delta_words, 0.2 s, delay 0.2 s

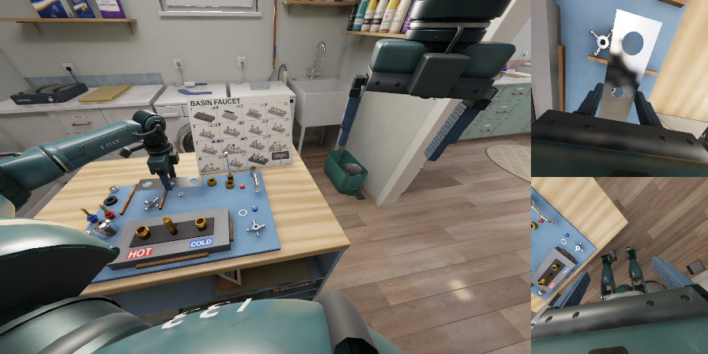R 180 135 232, 0 100 0, 94 0 -33, 110. L -331 414 457, -7 100 -1, -18 0 98, 56. Base. Camera 492, 0 66 76, 100 0 0

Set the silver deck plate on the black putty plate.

R right 0 L right 39 up 49 near 94 tipright 2 close 10 B500500500
